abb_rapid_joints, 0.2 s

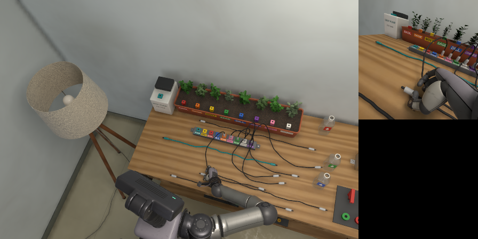R joints 73 60 57 124 -9 34 -46, 385 -53 820, -1 55 -84, 100 2 0, 6, tips 14 26 89, 15 53 89, 6 37 62, -8 34 54. Torso joints 820. Base. Camera -33 -305 2460, 38 27 -89, 33 -93 -15
MoveAbsJ [73.0,59.9,56.8,123.9,-9.5,34.1,-46.3], vmax, fine, tool0;
g_MoveTo 6.2;
Set_thumb [14.2,26.2,88.9];
Set_index [15.0,53.0,89.3];
Set_middle [5.5,36.8,61.6];
Set_ring [-8.4,33.8,54.4];
Set_torso [820.3];
Set_base [0.0,0.0,0.0];

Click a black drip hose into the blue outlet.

MoveAbsJ [69.2,56.7,58.1,121.0,-12.7,35.3,-43.6], vmax, fine, tool0;
g_MoveTo 4.6;
Set_thumb [14.2,23.2,89.9];
Set_index [14.0,55.0,91.3];
Set_middle [5.5,36.8,62.6];
Set_ring [-8.4,33.8,55.4];
Set_base [0.0,-0.1,0.0];
